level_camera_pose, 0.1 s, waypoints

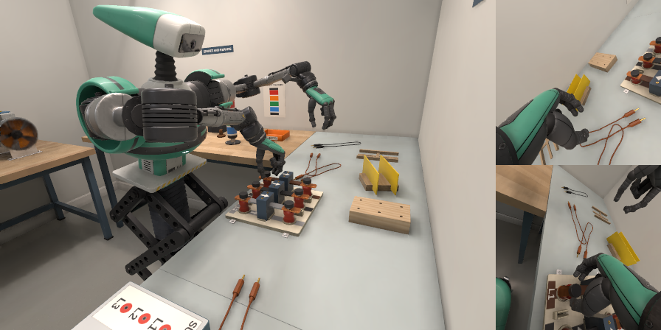R 51 349 830, -4 100 -4, 85 6 52, 38, tips 9 18 124, 23 72 125, 7 72 126, -10 40 66, -22 39 59. L 251 224 960, 0 100 0, -66 0 75, 33, tips 15 -23 124, 24 -71 126, 6 -71 125, -10 -40 66, -21 -39 60. Base. Camera 1216, -2 36 93, 100 6 0
R513587458496600496585506552038t500500500i500500500m500500500r500500500l500500500 L563556490500600500434500575033t500500500i500500500m500500500r500500500l500500500 B500500500

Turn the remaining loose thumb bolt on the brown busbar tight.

R513587460499600499586501551039t504499500i501499500m500499500l501500500 L563556490500600500434500575034l501500500
